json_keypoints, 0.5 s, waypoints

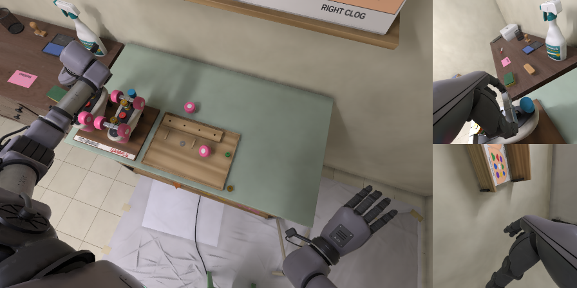R 444 -255 299, 75 -49 -44, 58 16 80, 96, tips 15 -12 123, 26 105 124, 5 106 125, -16 106 122, -40 102 103. L 364 730 185, 5 2 -100, 32 -95 0, 39, tips 15 -10 124, 24 -83 125, 5 -45 62, -12 -43 56, -28 -40 50. Base. Head 33 69. Camera 207 30 869, 30 20 -93, 54 -84 0
{"right": {"points": [353.6, -196.8, 352.0, 410.4, -264.6, 252.4, 477.2, -246.2, 345.5], "thumb": [15.0, -12.0, 123.1], "index": [25.9, 105.4, 124.4], "middle": [5.0, 106.2, 125.3], "ring": [-16.1, 106.2, 121.7], "little": [-39.7, 102.0, 103.2]}, "left": {"points": [358.3, 727.2, 304.9, 373.9, 701.5, 185.0, 354.8, 757.8, 185.1], "thumb": [14.8, -9.8, 124.4], "index": [23.8, -83.2, 125.5], "middle": [5.0, -45.2, 62.4], "ring": [-11.8, -42.6, 55.7], "little": [-27.8, -40.4, 50.5]}, "base": [0.0, 0.0, 0.000], "head": [0.575, 1.201]}

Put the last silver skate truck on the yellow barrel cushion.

{"right": {"points": [353.6, -196.7, 352.0, 410.4, -264.5, 252.4, 477.2, -246.1, 345.4], "thumb": [15.0, -11.9, 123.1], "ring": [-16.1, 106.2, 121.8]}, "left": {"points": [358.4, 727.2, 297.8, 371.7, 708.4, 177.9, 357.3, 750.8, 178.1], "thumb": [18.3, -35.2, 120.6], "index": [21.8, -59.2, 121.5], "middle": [5.0, -44.4, 63.0], "ring": [-11.6, -42.3, 56.0], "little": [-27.5, -40.0, 50.7]}, "base": [-0.2, 0.0, 0.000], "head": [0.572, 1.200]}
